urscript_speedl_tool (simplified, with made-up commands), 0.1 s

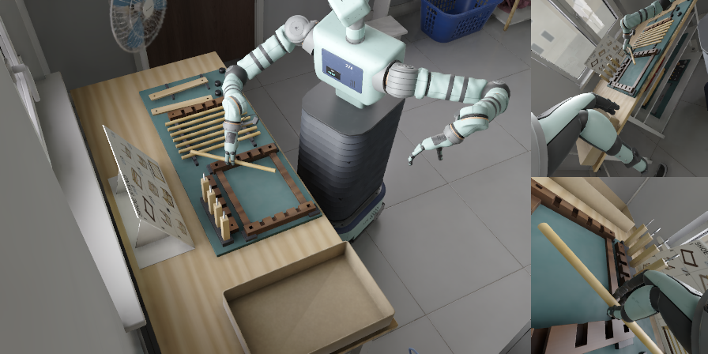R -99 1407 1267, 0 100 1, -24 1 -97, 9, tips 12 30 105, 18 53 107, 2 52 108. L 522 1208 1098, 0 100 0, 99 0 13, 81, tips 13 10 103, 18 -89 104, 3 -90 105. Base. Camera 1489, 1 76 64, 100 -1 0

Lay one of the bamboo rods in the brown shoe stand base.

right: speedl(in_tool([0.113, 0.126, -0.003, -0.03, 0.06, 1.09]), a=5)
right: rq_move(255)
right: set_thumb([0.000, 0.000, 0.000])
right: set_index([0.000, 0.000, 0.000])
right: set_middle([0.000, 0.000, 0.000])
left: speedl(in_tool([0.000, 0.000, 0.000, 0.00, 0.00, 0.00]), a=5)
left: rq_move(0)
left: set_thumb([0.000, 0.000, 0.000])
left: set_index([0.000, 0.000, 0.000])
left: set_middle([0.000, 0.000, 0.000])
set_base([0.000, 0.000, 0.00])
